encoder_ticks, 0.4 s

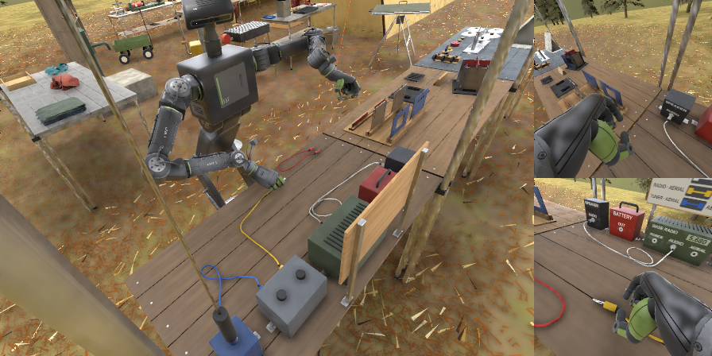R joints 51 52 -93 122 14 -41 95, 371 -68 34, -9 46 -88, 98 18 0, 10, tips 17 30 106, 18 65 108, 6 44 74, -10 40 66, -21 39 60. L joints 100 78 -97 132 48 -84 126, 457 336 269, 40 -24 -88, -51 -86 0, 10, tips 17 -29 106, 17 -65 108, 6 -44 74, -10 -40 66, -22 -40 59. Torso joints 442. Base. Camera 1023 -676 827, -58 50 -65, 72 69 -11
2625,2644,989,3436,2209,1580,3132,10,17,30,106,18,65,108,6,44,74,-10,40,66,-21,39,60,3184,2934,941,3553,2598,1087,3477,10,17,-29,106,17,-65,108,6,-44,74,-10,-40,66,-22,-40,59,442,0,0,2048

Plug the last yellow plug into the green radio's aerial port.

2599,2619,975,3382,2177,1627,3135,0,18,38,103,19,56,104,6,43,71,-10,40,63,-21,39,57,3184,2934,941,3553,2598,1087,3477,11,17,-28,107,17,-65,108,6,-44,75,-10,-40,66,-21,-39,58,442,0,0,2048
